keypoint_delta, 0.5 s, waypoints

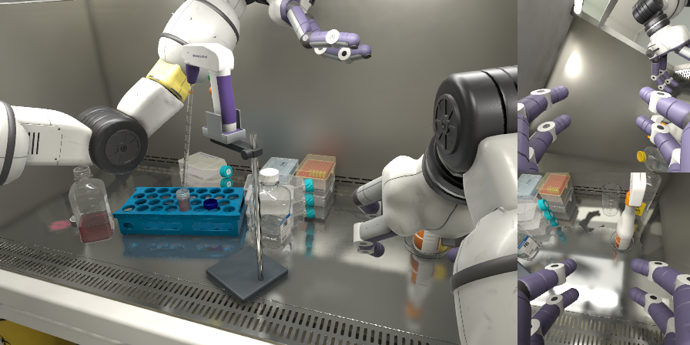R 243 350 507, 13 77 63, 98 0 -20, 95, tips 30 -60 235, 29 61 234, -29 61 235, -29 -61 234. L 205 2 722, 71 20 -67, -42 89 -18, 127, tips 29 76 235, 29 -76 235, -29 -76 235, -29 76 235. Camera 501, -2 41 91, 100 5 0

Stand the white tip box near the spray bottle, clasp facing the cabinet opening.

R500500500496499501504499499t500500500i500500500m500500500r500500500 L538546462439501474513546498t500501500i500500500m500500500r500500500
